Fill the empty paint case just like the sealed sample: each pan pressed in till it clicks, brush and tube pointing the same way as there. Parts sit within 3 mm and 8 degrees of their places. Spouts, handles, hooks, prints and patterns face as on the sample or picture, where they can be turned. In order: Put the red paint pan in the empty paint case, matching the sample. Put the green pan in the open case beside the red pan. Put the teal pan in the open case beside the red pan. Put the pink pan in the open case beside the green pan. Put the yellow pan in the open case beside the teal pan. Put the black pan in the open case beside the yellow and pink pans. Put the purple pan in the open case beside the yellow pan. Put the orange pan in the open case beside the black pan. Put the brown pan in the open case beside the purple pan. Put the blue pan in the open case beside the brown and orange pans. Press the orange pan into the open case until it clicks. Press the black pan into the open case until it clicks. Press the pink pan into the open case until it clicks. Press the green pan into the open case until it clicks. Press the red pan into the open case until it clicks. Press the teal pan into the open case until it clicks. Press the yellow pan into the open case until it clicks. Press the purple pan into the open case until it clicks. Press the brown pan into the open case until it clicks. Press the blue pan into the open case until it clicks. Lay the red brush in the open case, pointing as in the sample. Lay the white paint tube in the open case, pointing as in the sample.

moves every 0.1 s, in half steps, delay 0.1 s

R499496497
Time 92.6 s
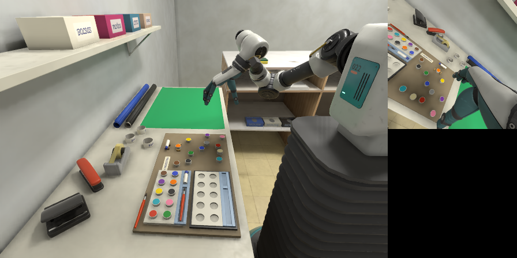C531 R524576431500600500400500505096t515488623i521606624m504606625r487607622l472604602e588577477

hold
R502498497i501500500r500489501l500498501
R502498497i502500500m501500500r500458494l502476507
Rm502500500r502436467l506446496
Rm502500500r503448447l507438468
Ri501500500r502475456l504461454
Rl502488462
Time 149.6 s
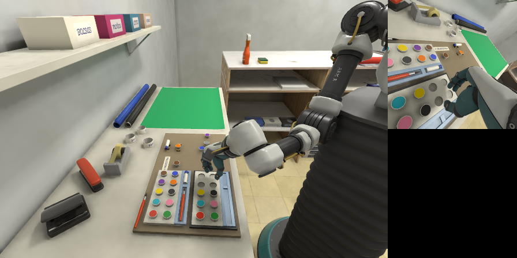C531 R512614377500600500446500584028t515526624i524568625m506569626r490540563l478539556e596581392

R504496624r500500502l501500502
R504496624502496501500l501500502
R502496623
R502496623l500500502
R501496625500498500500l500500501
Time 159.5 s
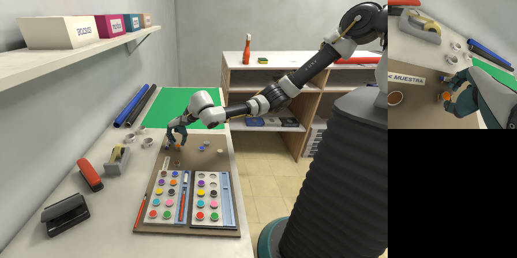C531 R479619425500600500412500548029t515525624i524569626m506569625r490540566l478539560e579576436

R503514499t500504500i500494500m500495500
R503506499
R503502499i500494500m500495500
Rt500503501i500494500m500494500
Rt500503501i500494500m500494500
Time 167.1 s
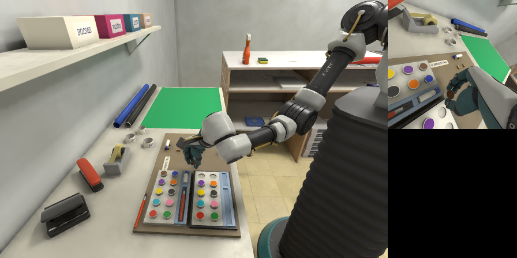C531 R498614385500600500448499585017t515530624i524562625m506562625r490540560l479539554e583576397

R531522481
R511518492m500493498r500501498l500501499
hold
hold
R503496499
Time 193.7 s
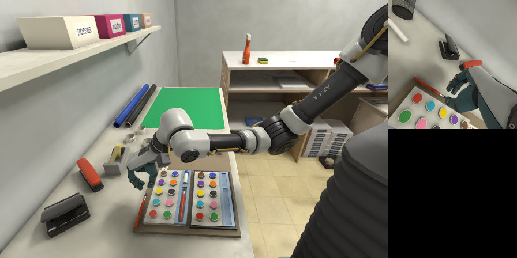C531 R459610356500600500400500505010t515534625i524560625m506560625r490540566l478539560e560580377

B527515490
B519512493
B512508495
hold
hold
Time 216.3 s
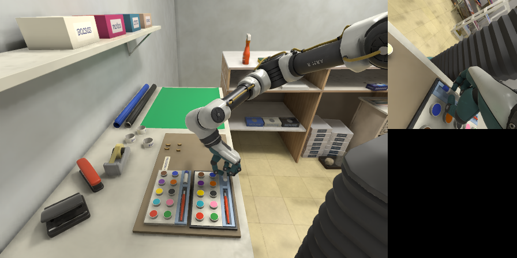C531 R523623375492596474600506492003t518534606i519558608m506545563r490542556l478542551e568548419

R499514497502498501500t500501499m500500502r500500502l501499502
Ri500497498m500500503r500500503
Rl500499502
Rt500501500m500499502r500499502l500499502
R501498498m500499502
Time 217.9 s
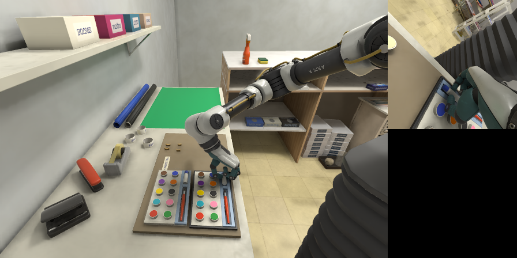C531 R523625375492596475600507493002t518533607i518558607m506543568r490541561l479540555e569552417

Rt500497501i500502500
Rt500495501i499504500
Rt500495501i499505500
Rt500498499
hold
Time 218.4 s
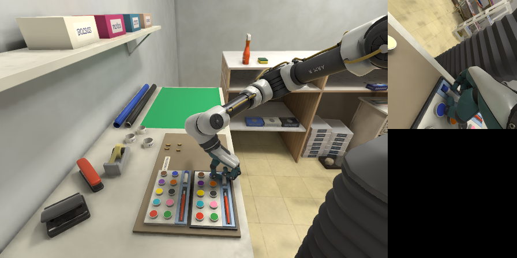C531 R523625375492596475600507493008t518529608i518561607m506543568r490541561l479540555e569552417

Ri500502500
R499492497
R499484497
R497458498t499490501i498513500m500500503r500500502l500500502
R491422500499500497500t497485503i497517503m500500504
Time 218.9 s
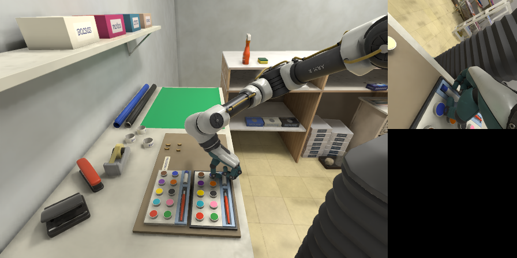C531 R523624375492596475600507493010t518528606i518564608m506543568r490541561l479540555e568548419

R479402500498500495500m500500504
R462414499499500490500m500500503r500500502l500500502
R455444498500500488500
R471474498498500492500r500500502
Rl500499501
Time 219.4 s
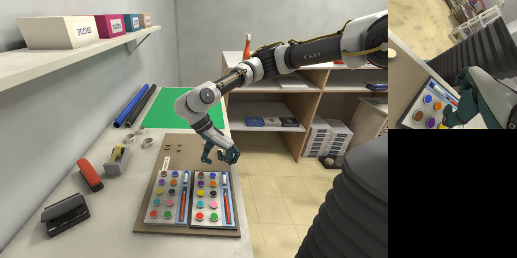C531 R516607375497597475600501493033t515514609i515580610m506543573r490541564l479540558e560538421

R501496498m500500501r500499501
hold
Rr500499501
hold
R494496503500502500500t500497507i500506511
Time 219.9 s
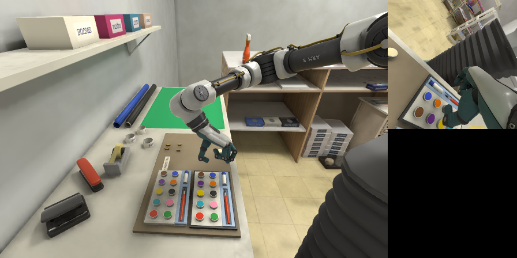C531 R515606375498597474600500493033t515514609i515581610m506543574r490540566l478539559e560541419

R480488519496506500500t500492513i500507514
R460476539491514500500t501491513
R436464565486522501500
R425458577484528505500t501498503i500502502
R427458573483526506500t501500501i500503501
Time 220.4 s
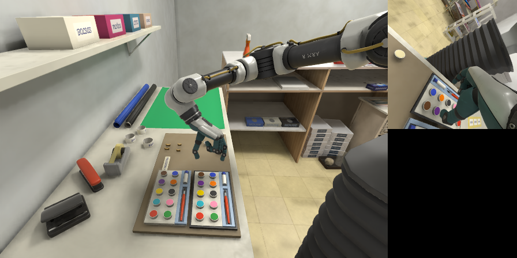C531 R508602382496595469599499485046t516504623i515588624m506543574r490540566l478539559e557536420

R442464559486522504500t501499501
R460476539489516503500t499498500
R477484524495510502500
hold
R500494500t499500500
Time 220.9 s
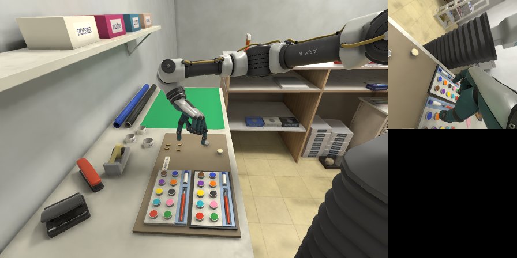C531 R494595396487590459595499468049t516503624i515591625m506543574r490540566l478539559e553535418

hold
hold
hold
hold
hold
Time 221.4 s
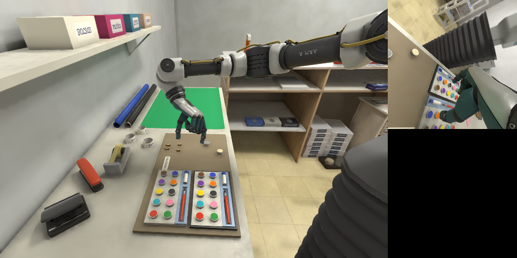C531 R493595396487591460595499468049t515503624i515591625m506543574r490540566l478539559e553535418

hold
hold
hold
hold
hold
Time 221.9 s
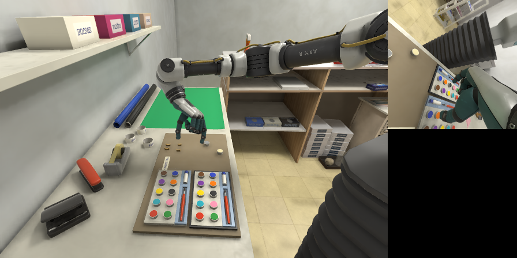C531 R493595396487591460595499468049t515503624i515591625m506543574r490540566l478539559e553535418

done
